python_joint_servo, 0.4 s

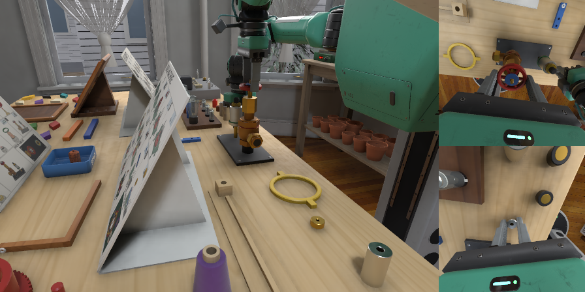R joints 95 79 -118 135 -105 74 -54, 347 -347 17, 0 0 -100, -93 -38 0, 20. L joints 109 1 -96 104 109 -81 100, 381 -128 204, 0 0 -100, 0 -100 0, 59. Torso joints 528. Base. Camera 607 578 344, -18 -90 -40, -98 20 0
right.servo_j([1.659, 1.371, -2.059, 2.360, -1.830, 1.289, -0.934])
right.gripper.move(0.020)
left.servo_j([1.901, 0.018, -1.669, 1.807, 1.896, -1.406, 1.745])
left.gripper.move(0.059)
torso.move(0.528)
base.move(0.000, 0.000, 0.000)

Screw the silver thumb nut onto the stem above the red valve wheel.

right.servo_j([1.665, 1.369, -2.053, 2.364, -1.822, 1.300, -0.941])
right.gripper.move(0.000)
left.servo_j([1.903, 0.018, -1.667, 1.808, 1.897, -1.408, 1.747])
left.gripper.move(0.074)
